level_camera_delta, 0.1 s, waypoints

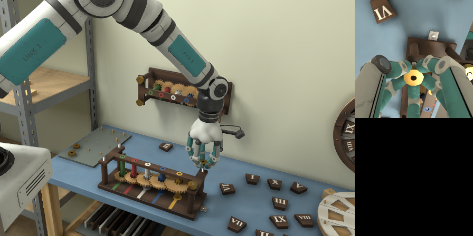R 114 544 842, -1 100 0, -94 -1 -35, 21, tips 0 -19 146, 18 -6 146, 11 14 146, -11 14 146, -18 -6 146. Base. Camera 688, 3 43 90, 100 -6 0

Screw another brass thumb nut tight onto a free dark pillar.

R503500498500500499486t500517490i474505484m484483486r517482485l525504484 B500500500
